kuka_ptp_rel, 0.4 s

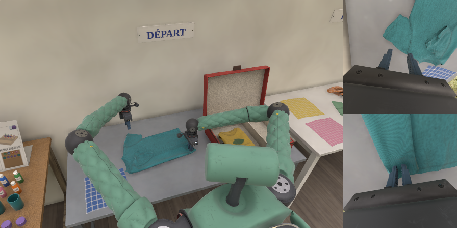R joints 95 49 -112 111 -94 71 -29, 718 -225 16, 0 0 -100, 100 2 0, 12. L joints 102 23 -112 68 108 -80 -48, 968 129 143, -5 0 -100, -100 -2 5, 41. Torso joints 619. Base. Camera -237 365 1192, 71 -33 -62, -41 -91 1

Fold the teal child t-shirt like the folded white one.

R: PTP_REL {A1 2.65, A2 0.30, A3 -0.01, A4 0.76, A5 2.11, A6 1.18, A7 -0.19}
R: GRIP(15.7)
L: PTP_REL {A1 0.16, A2 0.08, A3 0.05, A4 0.11, A5 0.05, A6 -0.11, A7 0.02}
SET_torso({t1 -2.3})
